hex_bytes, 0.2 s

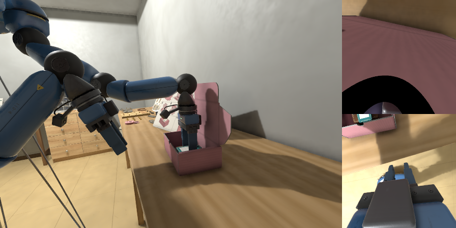R -144 145 382, 41 91 11, 26 0 -97, 28. L 52 221 536, 0 100 0, 24 0 -97, 63. Base. Camera 264, -1 18 98, 100 7 0

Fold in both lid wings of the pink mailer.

91B84A8038C285F6CEB408007FA678800800800558800800800
